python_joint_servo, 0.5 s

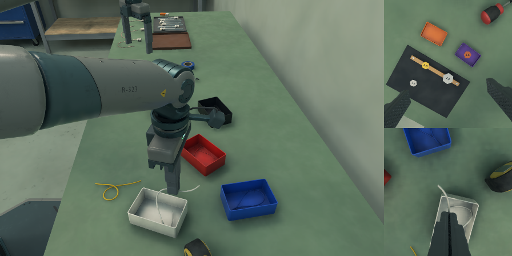R joints 28 117 -45 117 106 -68 67, 327 -624 100, -1 0 -100, -86 -51 1, 1. L joints 97 7 -87 67 -85 97 -119, 692 -15 151, 0 0 -100, 0 -100 0, 128. Torso joints 619. Camera 67 -934 587, 56 55 -62, 70 -71 1
right.servo_j([0.492, 2.044, -0.777, 2.048, 1.847, -1.194, 1.175])
right.gripper.move(0.001)
left.servo_j([1.698, 0.128, -1.513, 1.176, -1.483, 1.686, -2.084])
left.gripper.move(0.128)
torso.move(0.619)

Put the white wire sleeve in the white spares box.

right.servo_j([0.487, 2.051, -0.982, 2.203, 1.689, -0.980, 1.347])
right.gripper.move(0.000)
left.servo_j([1.698, 0.127, -1.514, 1.173, -1.483, 1.686, -2.085])
